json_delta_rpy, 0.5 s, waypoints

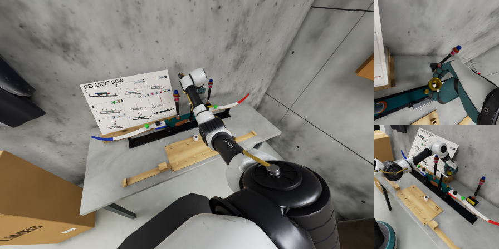R 618 -504 257, 5 7 -100, 60 -80 -3, 37, tips 15 21 124, 24 72 125, 7 72 125, -10 43 56, -22 42 51. Base. Head -34 47. Camera 59 -50 756, 56 -38 -73, -57 -82 0

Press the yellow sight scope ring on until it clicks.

{"arm": {"position": {"x": -0.1, "y": 1.3, "z": 9.2}, "rotation": {"roll": 0.0, "pitch": -0.1, "yaw": 0.0}, "grip": 0.43, "thumb": {"thumb_x": 0.1, "thumb_y": -2.2, "thumb_z": 0.0}, "index": {"index_x": -0.5, "index_y": 2.3, "index_z": 0.0}, "middle": {"middle_x": -0.1, "middle_y": 2.0, "middle_z": 0.0}, "ring": {"ring_x": 0.1, "ring_y": -1.7, "ring_z": 6.5}, "little": {"little_x": 0.2, "little_y": -1.8, "little_z": 6.8}}, "base": {"forward": -0.1, "left": -0.2, "turn_left": 0.0}}
